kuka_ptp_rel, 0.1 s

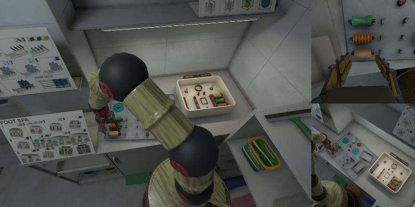R joints -18 14 38 95 0 33 48, 529 162 905, -1 0 -100, -51 -86 1, 72. Torso joints 255. Base. Camera 41 156 1737, 50 -32 -80, -54 -84 1

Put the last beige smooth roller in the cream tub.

PTP_REL {A1 -0.03, A2 0.00, A3 0.02, A4 0.03, A5 0.00, A6 -0.06, A7 0.02}
